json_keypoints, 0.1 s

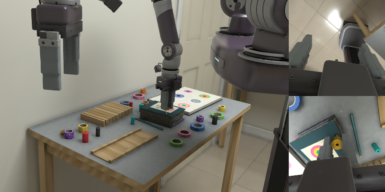R 262 -294 86, 0 0 -100, 71 70 -1, 21. L 466 338 361, 0 0 -100, 0 -100 0, 94. Base. Camera 284 873 515, 6 -95 -32, -99 -8 6
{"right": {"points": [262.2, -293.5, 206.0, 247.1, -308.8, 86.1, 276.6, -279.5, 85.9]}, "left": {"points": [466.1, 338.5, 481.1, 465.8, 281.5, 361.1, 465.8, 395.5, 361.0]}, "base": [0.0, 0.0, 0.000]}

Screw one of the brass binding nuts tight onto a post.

{"right": {"points": [262.1, -293.1, 198.3, 254.8, -300.9, 78.3, 269.0, -286.8, 78.2]}, "left": {"points": [465.8, 338.7, 481.0, 465.6, 281.6, 361.1, 465.7, 395.6, 361.0]}}
